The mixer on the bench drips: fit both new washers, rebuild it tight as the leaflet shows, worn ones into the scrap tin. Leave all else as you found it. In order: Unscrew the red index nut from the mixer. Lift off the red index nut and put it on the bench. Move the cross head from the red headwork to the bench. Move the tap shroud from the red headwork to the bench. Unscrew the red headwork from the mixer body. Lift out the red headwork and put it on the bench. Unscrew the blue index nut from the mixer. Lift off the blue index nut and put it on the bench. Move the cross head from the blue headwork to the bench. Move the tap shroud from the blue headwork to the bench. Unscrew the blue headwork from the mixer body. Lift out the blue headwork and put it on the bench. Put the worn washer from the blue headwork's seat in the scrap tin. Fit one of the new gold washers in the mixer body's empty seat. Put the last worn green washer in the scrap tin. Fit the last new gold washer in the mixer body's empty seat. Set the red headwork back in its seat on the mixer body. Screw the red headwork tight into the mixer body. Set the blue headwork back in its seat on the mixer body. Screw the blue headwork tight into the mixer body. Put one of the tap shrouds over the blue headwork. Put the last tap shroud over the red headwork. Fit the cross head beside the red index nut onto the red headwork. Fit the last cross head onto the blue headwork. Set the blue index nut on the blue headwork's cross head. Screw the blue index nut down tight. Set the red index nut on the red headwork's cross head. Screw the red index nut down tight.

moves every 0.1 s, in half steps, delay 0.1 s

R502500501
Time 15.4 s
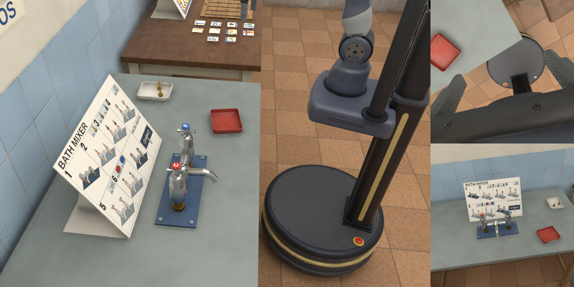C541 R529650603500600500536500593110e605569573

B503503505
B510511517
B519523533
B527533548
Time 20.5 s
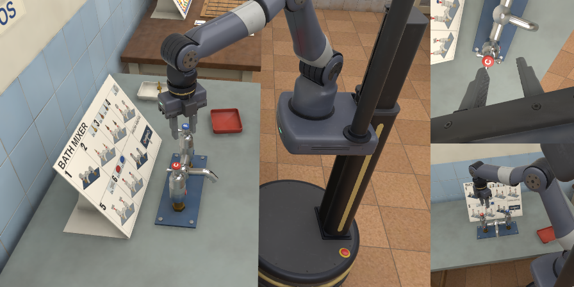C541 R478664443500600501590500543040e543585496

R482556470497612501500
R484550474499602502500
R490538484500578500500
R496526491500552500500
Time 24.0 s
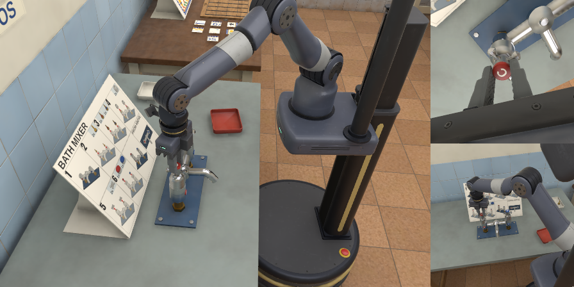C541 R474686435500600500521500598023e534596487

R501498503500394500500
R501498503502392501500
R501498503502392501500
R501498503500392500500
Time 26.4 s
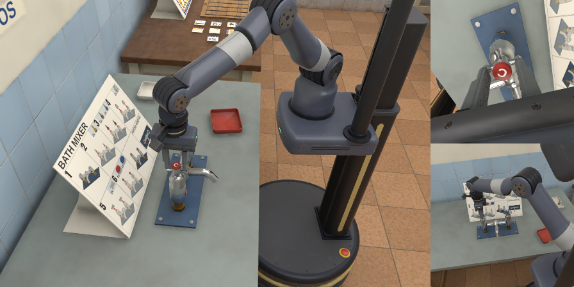C541 R473685435500600500405500532036e534596487

R502498501500618500500
R502498501500618500500
R503498504500616500500
R503498504500616500500
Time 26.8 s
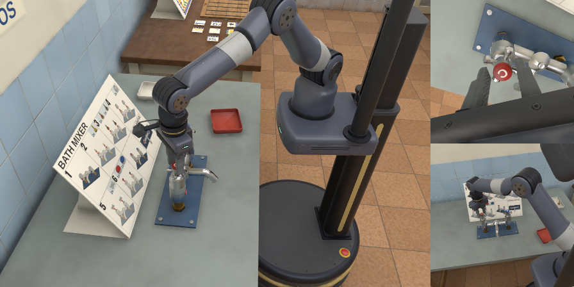C541 R473685435500600500464500593036e534596487

R501500503500616500500
R502500501497618501500
R502498501497618501500
R501496503500618500500
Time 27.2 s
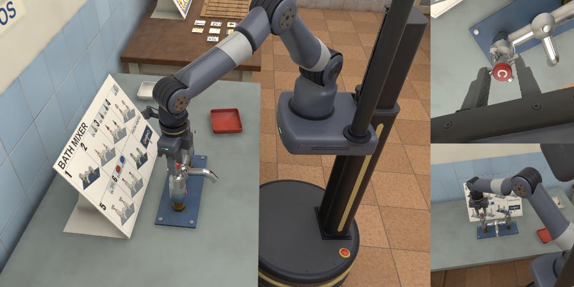C541 R473686435500600500539500592036e534596487

R501498503500618500500
R502500501500616500500
R504498502500614500500
R501498503500608500500
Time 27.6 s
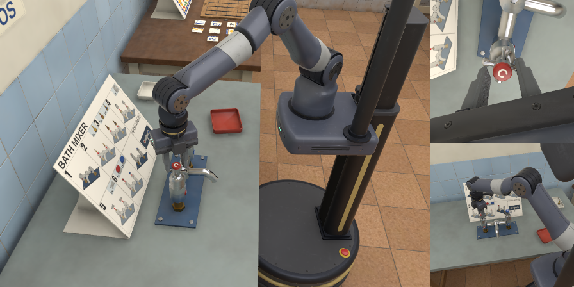C541 R473686435500600500598500520036e534597487

R501498503499590502500
R501498503499568502500
R504498502500542500464
R502498501500518500500
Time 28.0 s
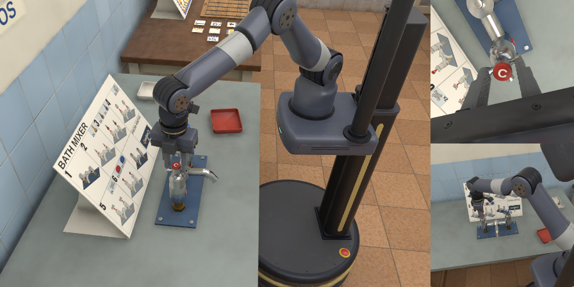C541 R473686435500600500595500468033e534596487

hold
hold
hold
hold
R501498503500484500500
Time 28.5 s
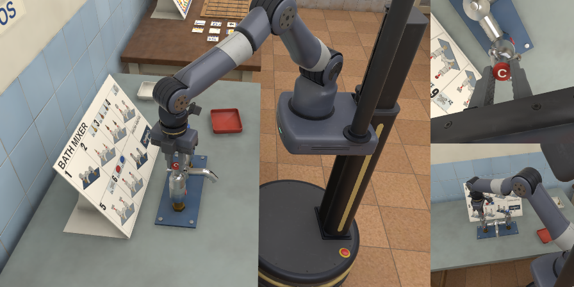C541 R473686435500600500594500466023e534597487

R501498503500456500500
R501498503500428500500
R501498503500408500500
R501498503500398500500
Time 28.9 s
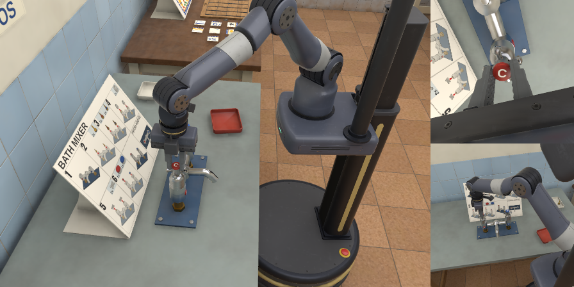C541 R473686435500600500600500505023e534596487

R501498503500394500500
R501498503500392500500
R501498503500390500500
R501498503500390500500
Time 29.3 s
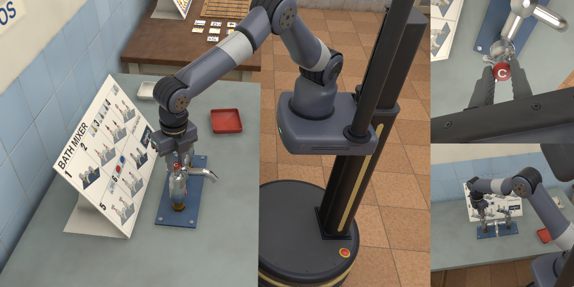C541 R473686435500600500566500575023e534596487

R501498503500390500500
R501498503502390501500
R501498503502390501500
R501498503500392500500
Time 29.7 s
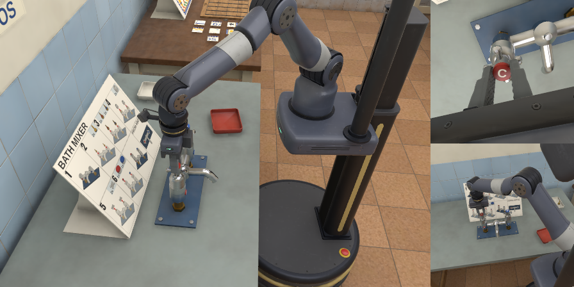C541 R473686435500600500500500600023e534596487

R501498503500390500500
R501498503502390501500
R501498503502390501500
R501498503500390500500
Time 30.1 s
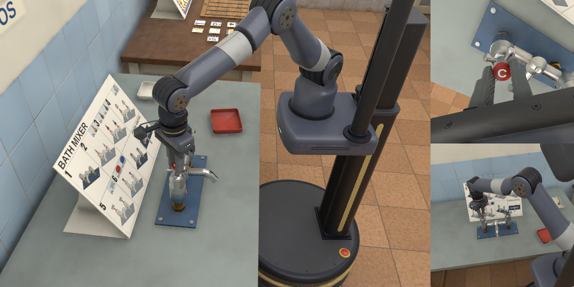C541 R473685435500600500421500561023e534597487

R501498503500390500500
R501498503501390503500
R501498503501390503500
R501498503500390500500
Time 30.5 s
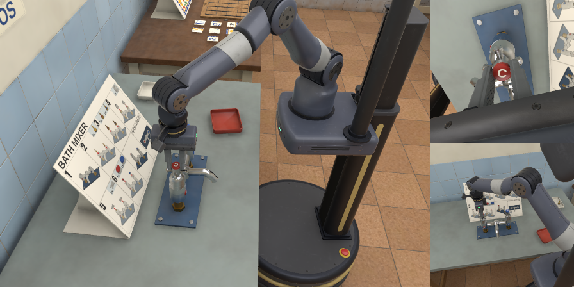C541 R473685435501600500401501483023e534597487

R501498503499392502500
R501498503499392502500
R501498503501390503500
R501498503501390503500
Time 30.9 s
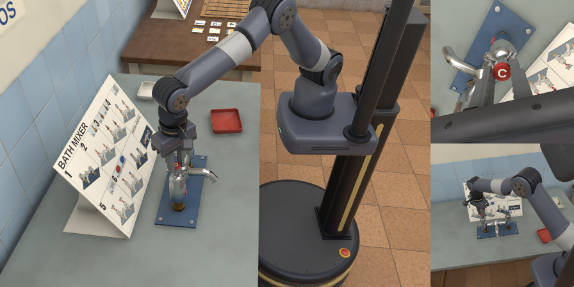C541 R473685435501600500444500417023e534596487

R501498503500392500500
R501498503500400500500
R501498503500416500500
R501498503500442500500
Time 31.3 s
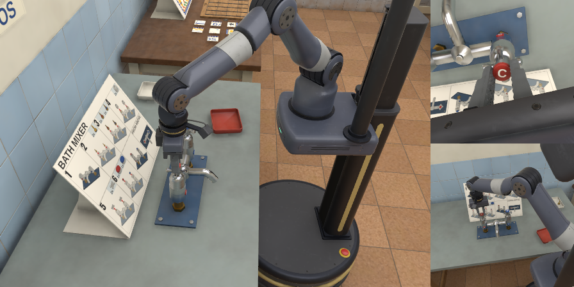C541 R473685435500600500517500401023e534596487

R501498503500472500500
hold
hold
R501498503500500500513
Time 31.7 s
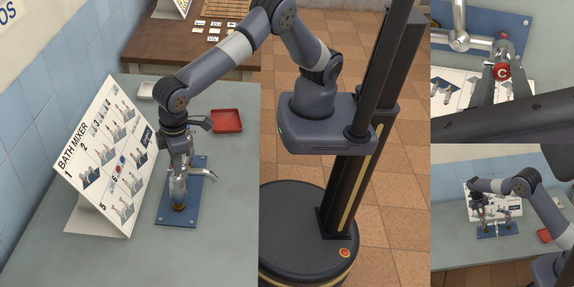C541 R473685435500600500535500406023e534597487

hold
hold
hold
R504498502500506500500
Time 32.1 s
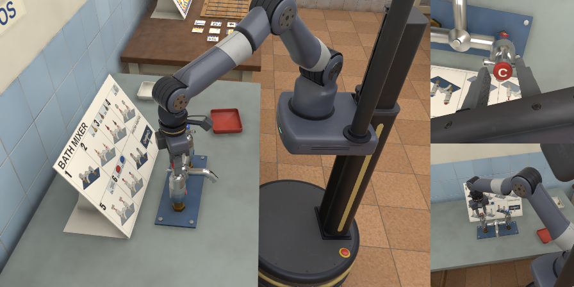C541 R473685435500600500535500406036e534597487

R504498502499534502500
R502498501499566502500
R502498501500590500500
R502498501500604500500
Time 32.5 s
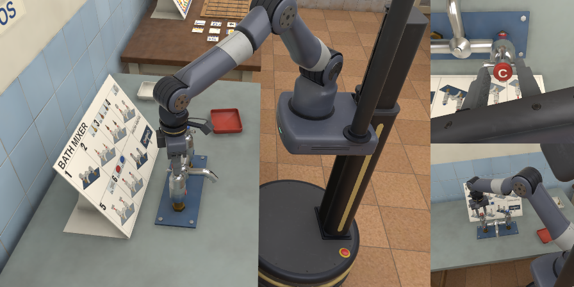C541 R473685435500600500502500400036e534596487

R501498503500610500500
R501498503498612499500
R501498503498612499500
R504498502500612500500
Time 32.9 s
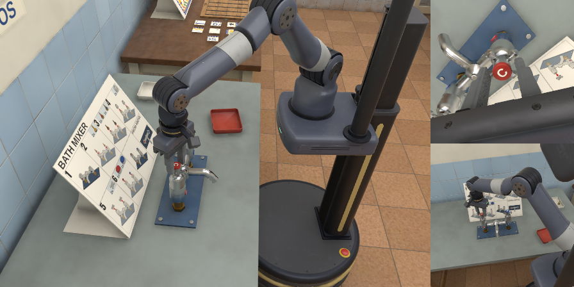C541 R473685435500600500428500430036e534596487

R504498502500610500500
R502498501500612500500
R501498503500612500500
R501498503500612500500
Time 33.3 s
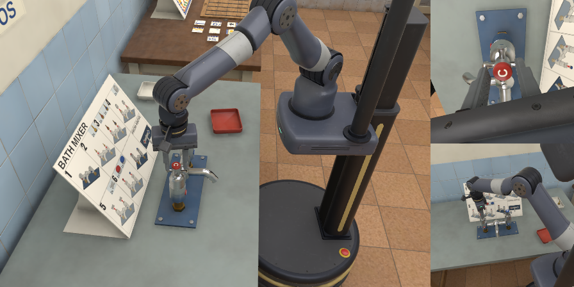C541 R473685435500600500400500496036e534596487

R501498503500610500500
R502498501500610500500
R502498501500612500500
R503498504497612501500
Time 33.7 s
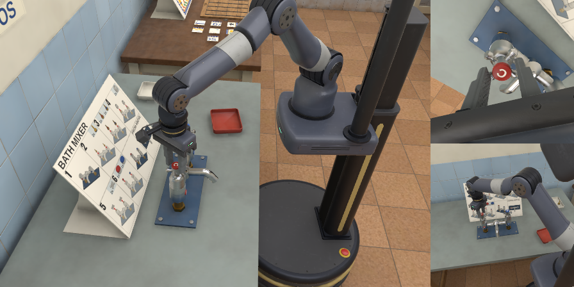C541 R473685435500600500437500578036e534597487

R503498504497612501500
R501498503500612500500
R500498500500612500500
R502498501500612500500
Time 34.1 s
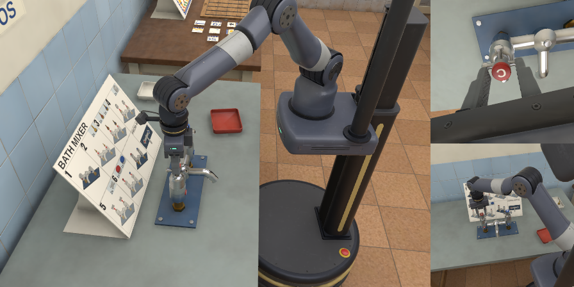C541 R473685435500600500506500600036e534596487

R504498502498612499500
R501498503498612499500
R501498503500610500500
R501498503500610500500
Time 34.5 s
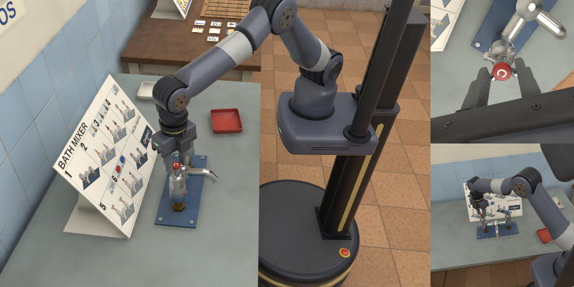C541 R473685435500600500578500563036e534596487

R502498501500604500500
R501498503500596500500
R504500502499574502500
R504500502499550502464
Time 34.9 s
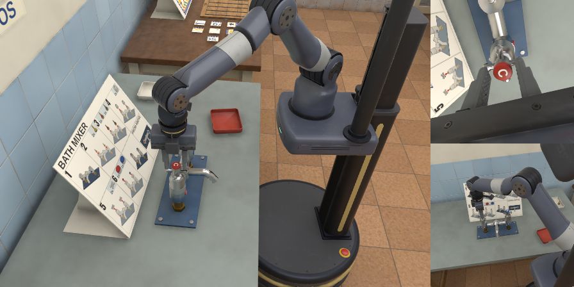C541 R473685435500600500599500490036e534597487

R502498501500526500500
hold
hold
R501498503500494500500
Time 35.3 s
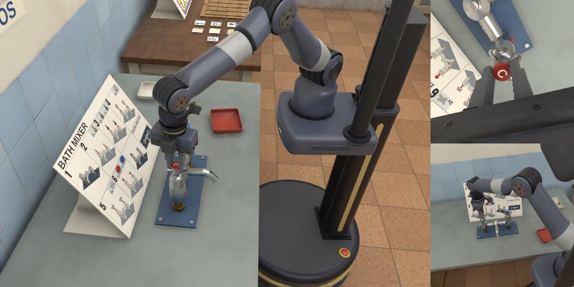C541 R473685435500600500594500466023e534596487

R501498503500470500500
R501498503500442500500
R501498503500418500500
R501498503500402500500
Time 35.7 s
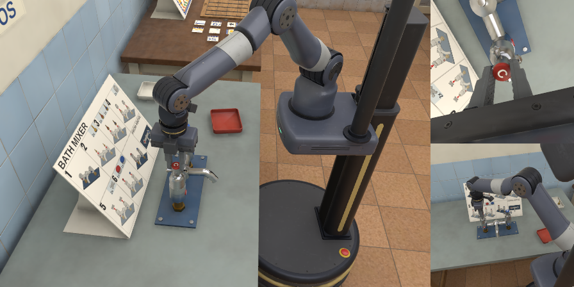C541 R473685435500600500599500488023e534596487

R501498503500394500500
R501498503500392500500
R501498503500390500500
R502498501500390500500
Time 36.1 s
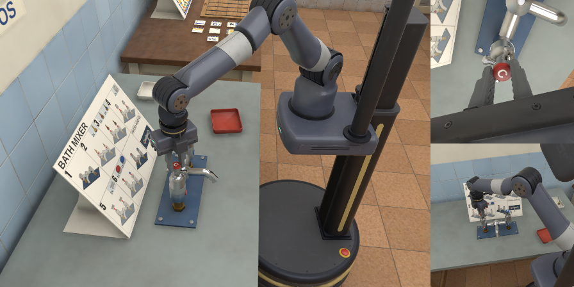C541 R473685435500600500573500568023e534596487

R502498501500392500500
R501498503500390500500
R501498503500390500500
R501498503499390502500
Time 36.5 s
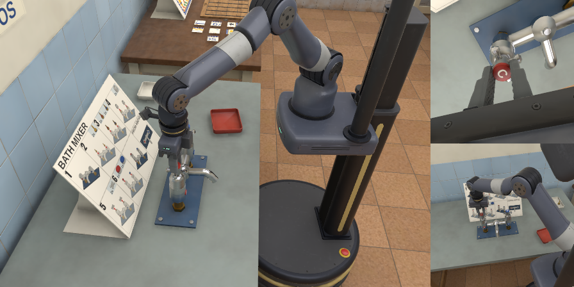C541 R473685435501600500501500600023e534597487

R503498504499390502500
R503498504500390500500
R503498504502388501500
R503498504502390501500
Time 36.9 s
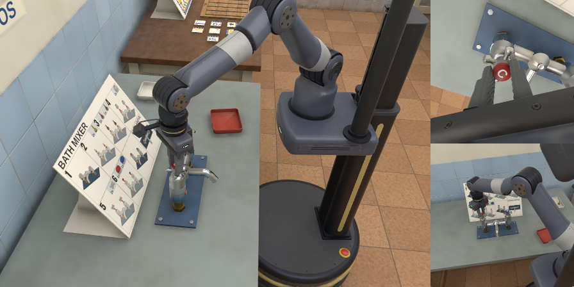C541 R473685435500600500435501576023e534596487

R501498503502390501500
R501498503502392501500
R501498503502390501500
R501498503500390500500
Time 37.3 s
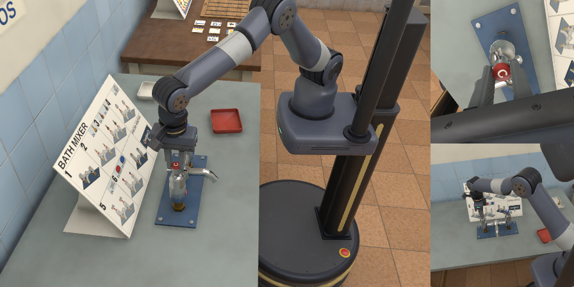C541 R473685435501600500400501504023e534597487

R501498503499390502500
R501498503499390502500
R501498503500392500500
R501498503499392502500
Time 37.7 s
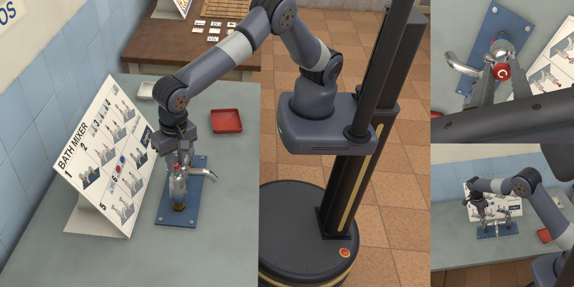C541 R473685435501600500436500423023e534597487

R501498503499390502500
R501498503500394500500
R501498503500408500500
R501498503499428502500
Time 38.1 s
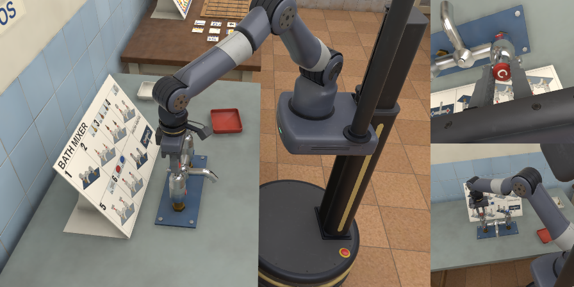C541 R473685435501600500510500400023e534597487

R501498503499458502500
hold
R501498503500498500500
hold
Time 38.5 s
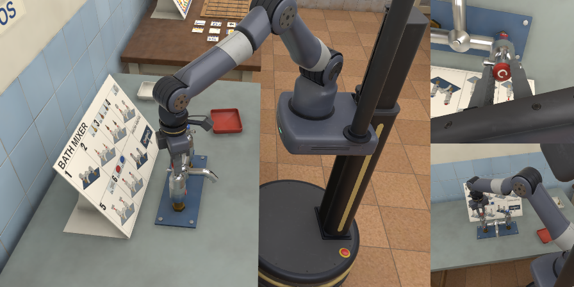C541 R473685435500600500535500406023e534596487

hold
R501498503500500500513
hold
hold
hold
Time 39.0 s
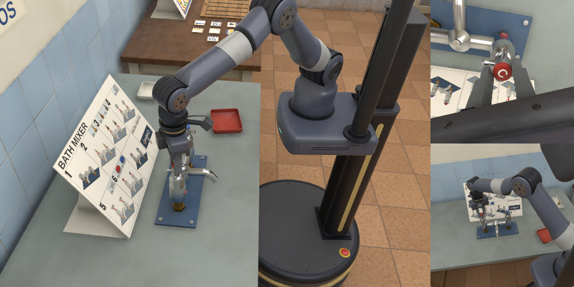C541 R473685435500600500535500406036e534596487

R502498501500506500500
R502498501500534500500
R502498501500566500500
R504498502499590502500
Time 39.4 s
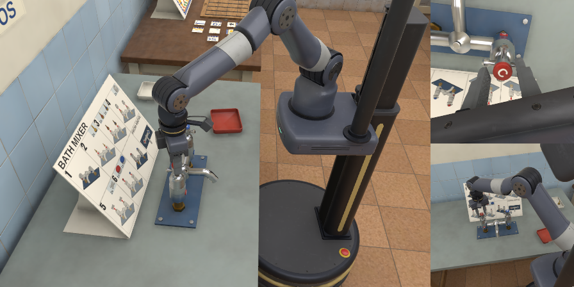C541 R473685435500600500518500402036e534597487

R503498504499604502500
R501498503500610500500
R501498503500612500500
R502498501500612500500
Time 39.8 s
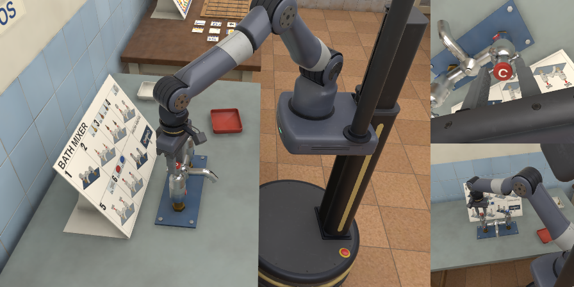C541 R473685435500600500454500411036e534596487

R502498501498612499500
R502498501498614499500
R501498503500612500500
R503498504500610500500
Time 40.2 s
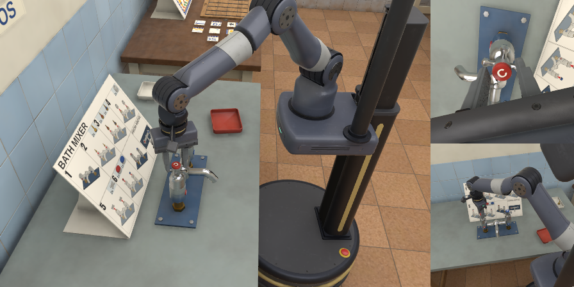C541 R473685435500600500401500485036e534596487

R504498502500612500500
R502498501500612500500
R502498501500612500500
R501498503498612499500
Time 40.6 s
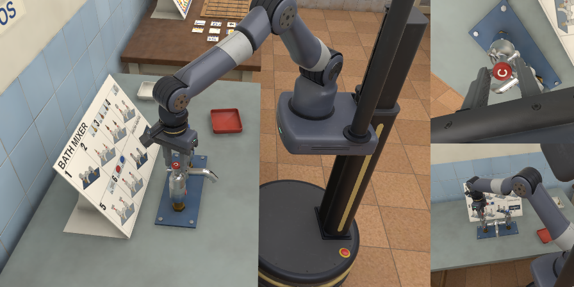C541 R473685435500600500423500563036e534596487

R501498503497612501500
R501498503500614500500
R502498501500612500500
R502498501500610500500
